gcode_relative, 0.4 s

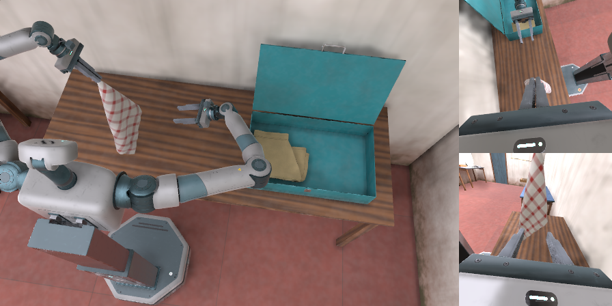R 546 -239 1191, 5 93 -37, 100 -5 0, 61. L 528 68 1429, -1 -48 -88, -100 7 -3, 4. Base. Camera -274 -590 2601, 42 5 -91, 14 -99 1

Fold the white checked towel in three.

T1 G91 G1 X4.8 Y-0.5 Z-11.7 A0.7 B-0.1 C2.3 S60.7
T2 G91 G1 X-8.3 Y-12.3 Z-1.0 A5.7 B-1.1 C-8.9 S6.3
